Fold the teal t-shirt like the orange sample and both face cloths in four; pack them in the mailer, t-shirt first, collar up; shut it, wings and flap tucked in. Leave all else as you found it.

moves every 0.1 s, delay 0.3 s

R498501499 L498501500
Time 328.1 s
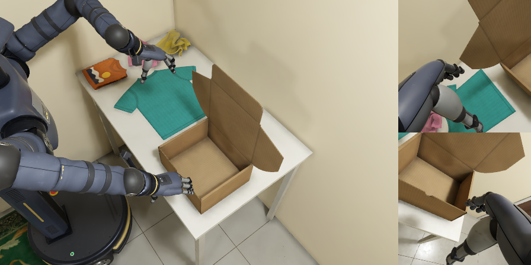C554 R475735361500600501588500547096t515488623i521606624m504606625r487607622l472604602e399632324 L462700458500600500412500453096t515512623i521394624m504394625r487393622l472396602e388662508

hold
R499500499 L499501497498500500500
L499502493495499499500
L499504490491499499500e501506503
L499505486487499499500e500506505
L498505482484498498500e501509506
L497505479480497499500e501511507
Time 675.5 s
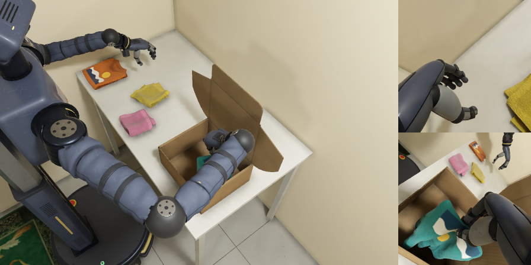C554 R512736397508599507432500574001t514535625i519550625m504551625r487547622l472548609e480676318 L436758543515598510415517450050t515486625i521421625m504421625r487420622l472418609e330728516

R507510490
R505512493499499499500
R503514496
R501515498499500499500
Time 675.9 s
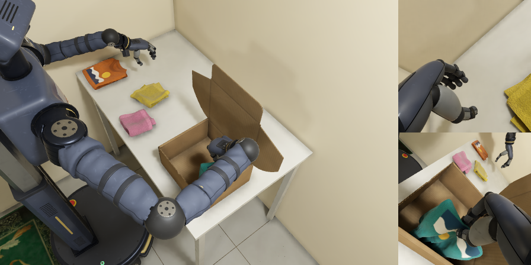C554 R516741392508599508431500573001t514535625i519550625m504551625r487547622l472548609e479677317 L436758543515598510415517450050t515486625i521421625m504421625r487420622l472418609e330728516

R499515501498500499500
R496512506498500498500
R492509511498500497500
R490508513498500497500e504498505
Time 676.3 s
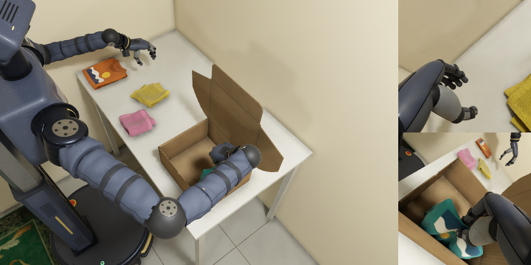C554 R517746390508599507431501572001t514535625i519550625m504551625r487547622l472548609e480679318 L436758543515598510415517450050t515486625i521421625m504421625r487420622l472418609e330728516

R490507513498500498500
R491506513498500498500
R490507513498500498500
R491507513498500498500
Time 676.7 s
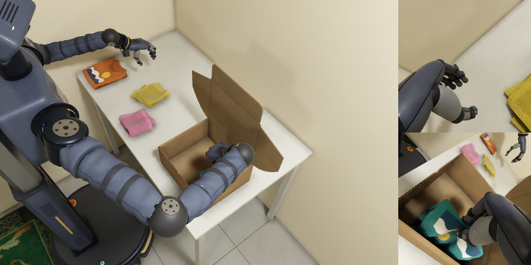C554 R515751394512599503431506572001t514535625i519550625m504551625r487547622l472548609e481679320 L436758543515598510415517450050t515486625i521421625m504421625r487420622l472418609e330728516

R491507512
R491508512499500499500
R491510511499500498500
R492510511499500498500
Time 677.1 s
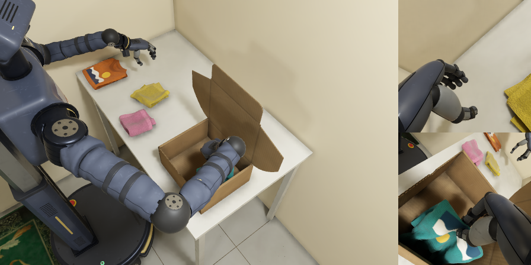C554 R511754398515599501431510572001t514535625i519550625m504551625r487547622l472548609e482680322 L436758543515598510415517450050t515486625i521421625m504421625r487420622l472418609e330728516

R493510511499500499500
R493510510498500499500
R493511510498500498500
R493511509
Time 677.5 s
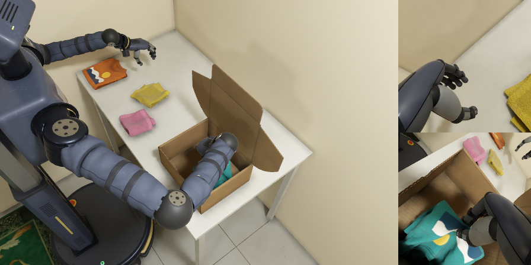C554 R508758403517599499431513571001t514535625i519550625m504551625r487547622l472548609e484681325 L436758543515598510415517450050t515486625i521421625m504421625r487420622l472418609e330728516

R493511508499500499500
R494511508499500499500
R494511508499500499500
R494511508499500499500
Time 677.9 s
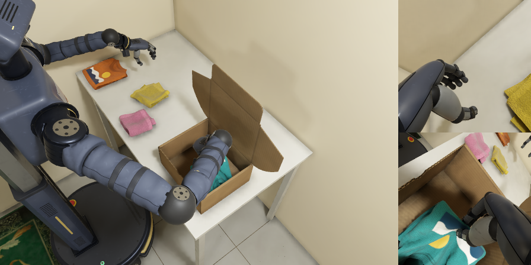C554 R504763408519598496432516571001t514535625i519550625m504551625r487547622l472548609e485683328 L436758543515598510415517450050t515486625i521421625m504421625r487420622l472418609e330728516

R494511507499500499500
R495510507499500499500e504501509
R495510507499500498500
R495509507499500498500
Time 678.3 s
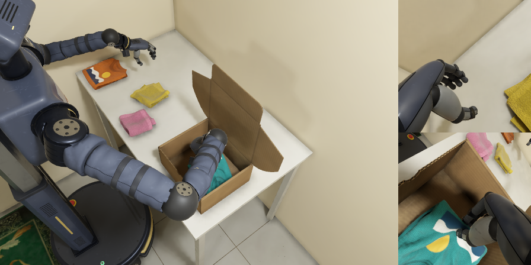C554 R502768412520598494432518571001t514535625i519550625m504551625r487547622l472548609e487685332 L436758543515598510415517450050t515486625i521421625m504421625r487420622l472418609e330728516

R495510506499500499500
R496509505499500499500
R496509506499500499500
R496508506499500499500
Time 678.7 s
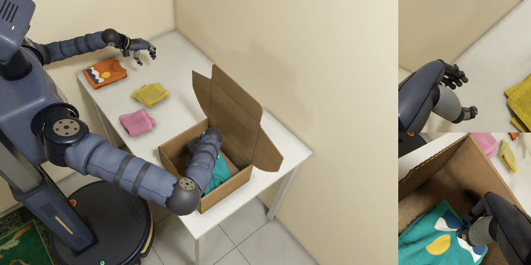C554 R500773415522597493432521571001t514535625i519550625m504551625r487547622l472548609e488686335 L436758543515598510415517450050t515486625i521421625m504421625r487420622l472418609e330728516

R496508505499500499500
R496508505499500499500
R497507504499500499500
R497506504499500499500
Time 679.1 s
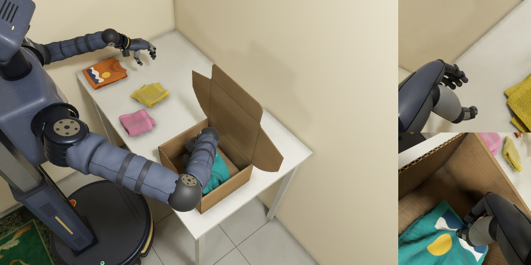C554 R498777417524597491433523570001t514535625i519550625m504551625r487547622l472548609e489688339 L436758543515598510415517450050t515486625i521421625m504421625r487420622l472418609e330728516

R497506504499500499500
hold
hold
hold
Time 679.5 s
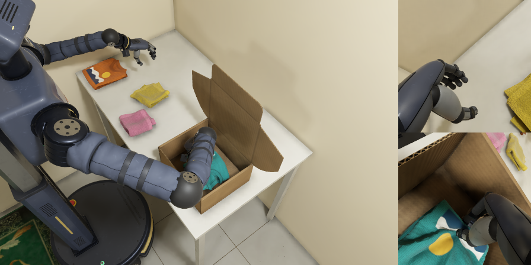C554 R497780419525596489433525570001t514535625i519550625m504551625r487547622l472548609e490690341 L436758543515598510415517450050t515486625i521421625m504421625r487420622l472418609e330728516

hold
R500499500
Rt503518494i501492497m500498499r499504501l499504501
R499498501t502502498i502507501m500511501r499515501l498515502
R499498501t501487499i502519501m500523501r499524501l499522501
R499498501t501483500i501523501m501519500r499525500l501522500
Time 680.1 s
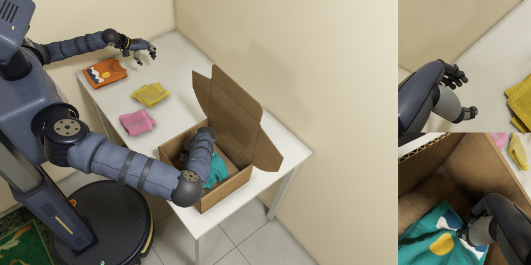C554 R496781420526596489433526570001t514535625i519550625m504551625r487547622l472548609e490690342 L436758543515598510415517450050t515486625i521421625m504421625r487420622l472418609e330728516

R499498501t500483500i501521498m500514499r501514499
R500498501t500492500i501511498m500506499r501507499l502508499
R500498500i500504499l501504499
R499498500
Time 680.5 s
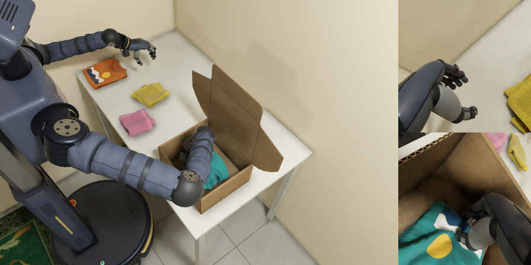C554 R496780420526596489433526570026t515526624i521564627m504569626r486569623l471569611e490690342 L436758543515598510415517450050t515486625i521421625m504421625r487420622l472418609e330728516

R499497500
R501492500
R502485499501500501500
R502480497502500502500
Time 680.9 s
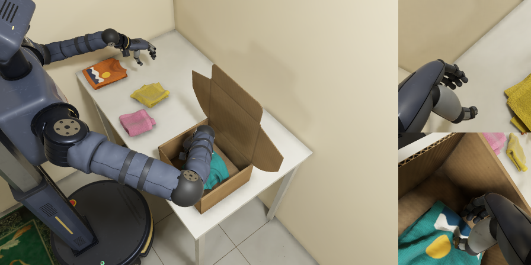C554 R496779420526596489433526570042t515518624i521575625m504575625r487576622l473577610e490690342 L436758543515598510415517450050t515486625i521421625m504421625r487420622l472418609e330728516

R501477497502500502500
R501475497502500502500e499488491
R501473499502501503500
R500470499502502504500
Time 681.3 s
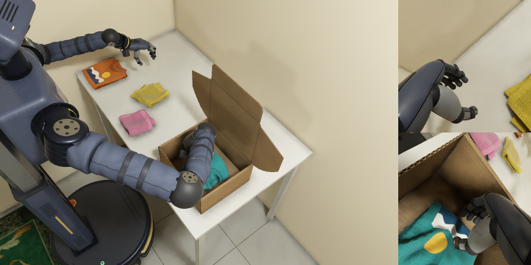C554 R496773420524597490433524570042t515518624i521575625m504575625r487576622l473577609e490688340 L436758543515598509415517450050t515486625i521421625m504421625r487420622l472418609e330728516

R499469499502502504500
R499468499502502504500
R498469500502502504500
R498472499502503504500
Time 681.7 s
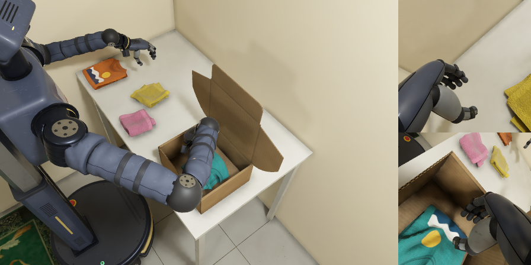C554 R496762419520598493433519572042t515518624i521575625m504575625r487576622l473577609e489683335 L436758543515598509415517450050t515486625i521421625m504421625r487420622l472418609e330728516

R496475500502503504500
R492479502501503504500
R488482505501504504500e500492499
R487486507500504503500
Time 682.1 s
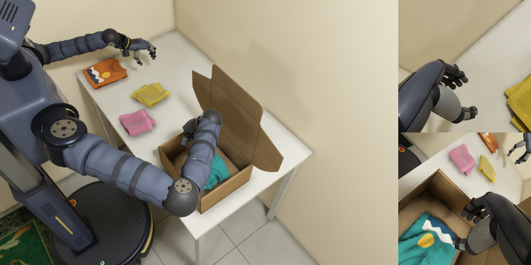C554 R495748419514599496434513574042t515518624i521575625m504575625r487576622l473577609e487679331 L436758543515598510415517450050t515486625i521421625m504421625r487420622l472418609e330728516

R488490508500503503500
R492495505
hold
hold
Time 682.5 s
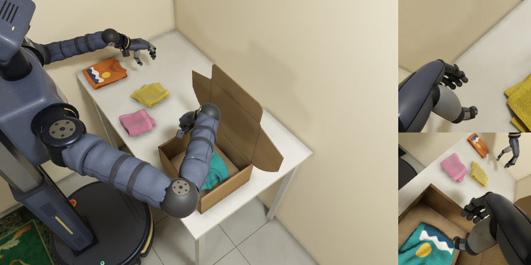C554 R491740421509600497438508578042t515518624i521575625m504575625r487576622l473577609e487677330 L436758543515598510415517450050t515486625i521421625m504421625r487420622l472418609e330728516

hold
R493500503t500493500i500507500m500507500r500507500l500506500
R486500507501501501500
R481500509501501502500l500506500
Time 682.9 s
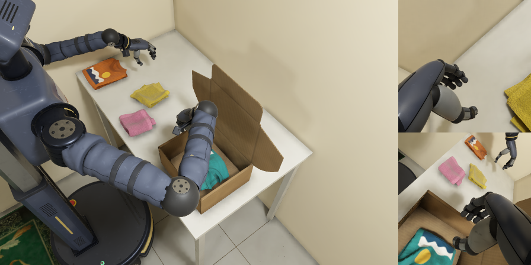C554 R489739422507600497439507579042t515518624i521575625m504575625r487576622l473577609e487676330 L436758543515598510415517450050t515486625i521421625m504421625r487420622l472418609e330728516

R480500510501501502500
R478500511501501502500
R477500512501501502500
R475500513501501502500
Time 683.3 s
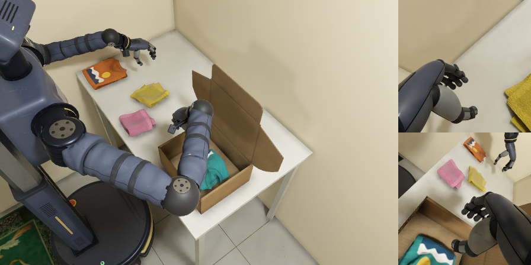C554 R484739424506600497439505579055t515512624i521582625m504582625r487582622l473583610e488677331 L436758543515598510415517450050t515486625i521421625m504421625r487420622l472418609e330728516

R474500514502501503500
R473500515e505500512
R473501516501501502500e506500516
R472504516501502502500e506502519
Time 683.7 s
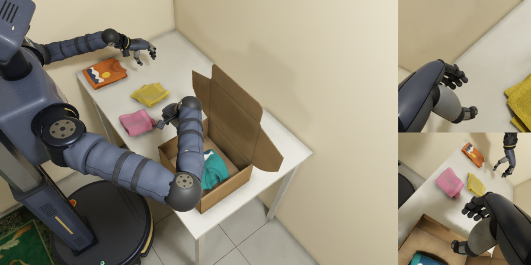C554 R473739430503600499440503580056t515511624i521582625m504582625r487583622l473585610e489678335 L436758543515598510415517450050t515486625i521421625m504421625r487420622l472418609e330728516

R471507517502501501500e506504521
R471510518502501500500
R471514517501501501500
R471517516501501501500
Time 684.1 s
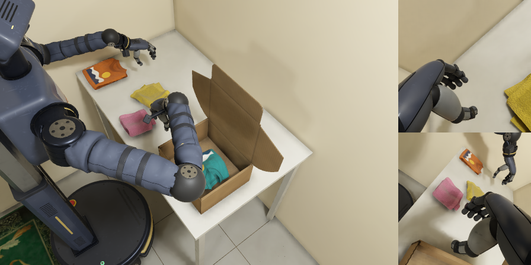C554 R461740436499600500442500581056t515511624i521582625m504582625r487583622l473585610e492679341 L436758543515598509415517450050t515486625i521421625m504421625r487420622l472418609e330728516

R473518517502501501500
R476519516502501501500
R479519515
R482519513502501501500
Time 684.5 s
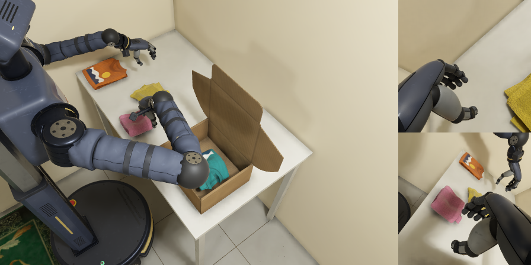C554 R449746444499600502443498582056t515511624i521582625m504582625r487583622l473585610e494682352 L436758543515598510415517450050t515486625i521421625m504421625r487420622l472418609e330728516

R484520512
R487521511501500501500
R489521510501500501500
R491522508502500501500e495515511
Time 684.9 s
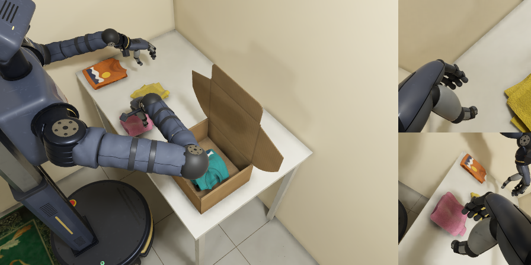C554 R439754451497600504444495583056t515511624i521582625m504582625r487583622l473585610e494690362 L436758543515598510415517450050t515486625i521421625m504421625r487420622l472418609e330728516

R492521507
R494519506
R495516505501500500500
R497510503
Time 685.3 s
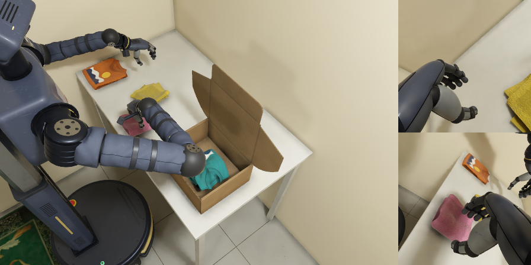C554 R434762455496600506444493583056t515511624i521582625m504582625r487583622l473585610e492698368 L436758543515598510415517450050t515486625i521421625m504421625r487420622l472418609e330728516

hold
hold
hold
hold
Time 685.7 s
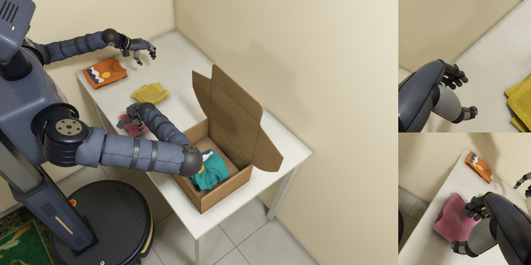C554 R432770457495600507444492583056t515511624i521582625m504582625r487583622l473585610e490703370 L436758543515598510415517450050t515486625i521421625m504421625r487420622l472418609e330728516

R503491499t500505500i500496500m500496500r500496500l500497500
R505483497499500500500t500507500i500493500m500492500r500492500l500494500
R507478496499500499500i500497500m500499500r500494500
R508477494499500499500t500502500i500498500m500498500l500499500
R510476493498500499500t500504500i500495500m500495500r500495500l500497500
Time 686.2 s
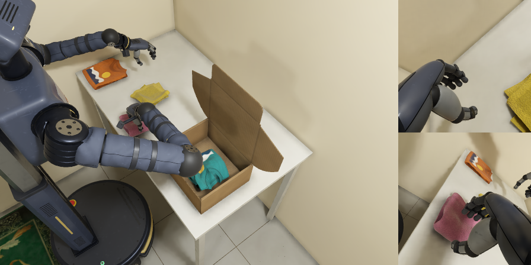C554 R432769457496600507444491583055t515512624i521581625m504582625r487582622l473584610e490702370 L436758543515598510415517450050t515486625i521421625m504421625r487420622l472418609e330728516

R511475493498500499500i500495500m500495500l500497500
R514477492498500499500t500504500i500495500m500495500
R516480491498500499500i500498500m500499500l500496500
R518482488t500510498i500495499m500497499
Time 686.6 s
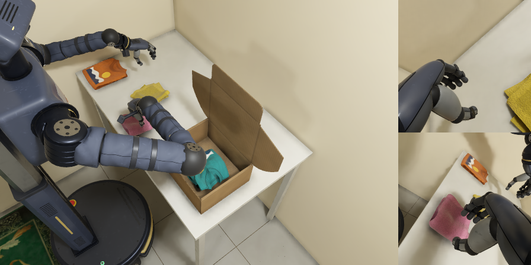C554 R436759455497600505444494583044t515518624i521576625m504577625r487576622l473579610e493695367 L436758543515598510415517450050t515486625i521421625m504421625r487420622l472418609e330728516

R521483486499499500500t500502500i500498500m500499500
R525484484499499499500t500507499i500495500m500497500e500482477
R528485483499499499500t500496501i500502501m500500501e499482474
R531486481
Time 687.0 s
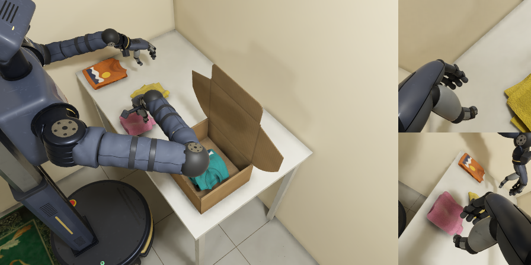C554 R442751452498600503444496583035t515521624i521571625m504572625r487572622l473575610e494687361 L436758543515598509415517450050t515486625i521421625m504421625r487420622l472418609e330728516

R533487480499499500500m500501500
R534489480498499499500
R535491480
R535494480499499499500
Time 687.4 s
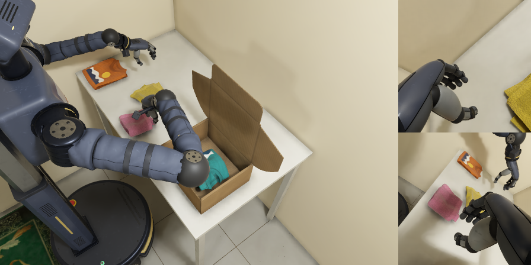C554 R455743443499600502443498582031t515524624i521570626m504571626r487572622l473574610e494680349 L436758543515598509415517450050t515486625i521421625m504421625r487420622l472418609e330728516

R534498480
R536502479499499499500
R539505478498499498500
R539508479498500497500e495498488
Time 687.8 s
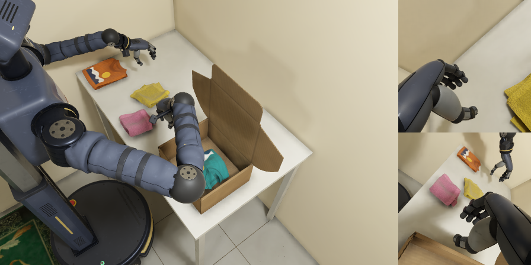C554 R470739434500600501442499581033t515522624i521571626m504571625r487572622l473574610e491678338 L436758543515598509415517450050t515486625i521421625m504421625r487420622l472418609e330728516

R536511481499500497500e496498491
R529513486499500497500
R521514490
R511517495498500498500
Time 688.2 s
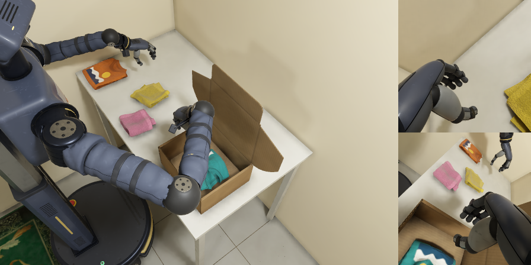C554 R486741425503600499441502581033t515522624i521571626m504571625r487572622l473574610e488678332 L436758543515598510415517450050t515486625i521421625m504421625r487420622l472418609e330728516

R504519499498500498500
R500523501498500498500
R500526501
R500527501499500499500
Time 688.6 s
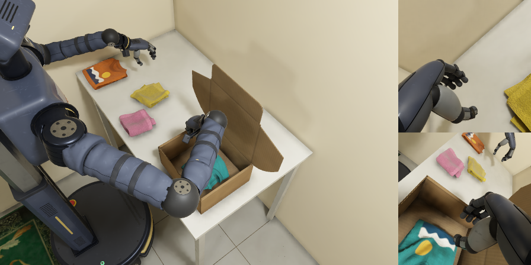C554 R496746420505600498442505581033t515522624i521571626m504571625r487572622l473574610e487679331 L436758543515598510415517450050t515486625i521421625m504421625r487420622l472418609e330728516

R499527501499500499500
R499527501499500498500e503506509
R499523502499500499500
R500513501
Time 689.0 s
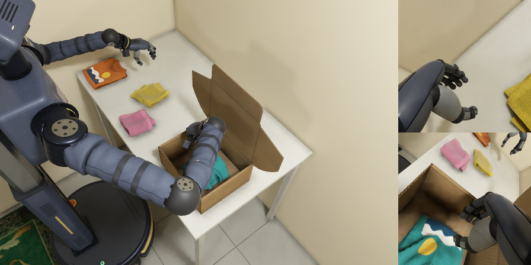C554 R496758421508600495442508581033t515522624i521571626m504571625r487572622l473574610e488683334 L436758543515598510415517450050t515486625i521421625m504421625r487420622l472418609e330728516

hold
hold
hold
R500504500
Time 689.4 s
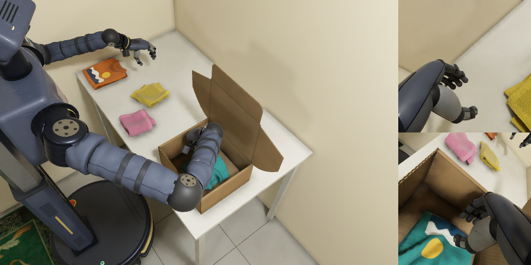C554 R496768421509599494442510581033t515522624i521571626m504571625r487572622l473574610e489686337 L436758543515598509415517450050t515486625i521421625m504421625r487420622l472418609e330728516

R500509501
R500513500
R500514500
R500515500
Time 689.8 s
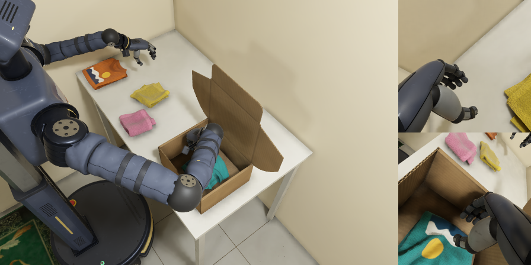C554 R496768421509599494442510581033t515522624i521571626m504571625r487572622l473574610e489686337 L436758543515598510415518450050t515486625i521421625m504421625r487420622l472418609e330728516

R500516500
R500516500
R500515500
R500513500
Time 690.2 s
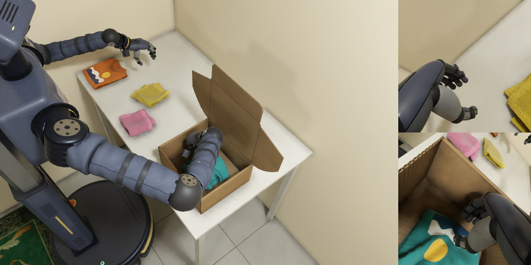C554 R496774421509599494442510581033t515522624i521571626m504571625r487572622l473574610e489689339 L436758543515598510415517450050t515486625i521421625m504421625r487420622l472418609e330728516

R499510500
R500506500
hold
hold
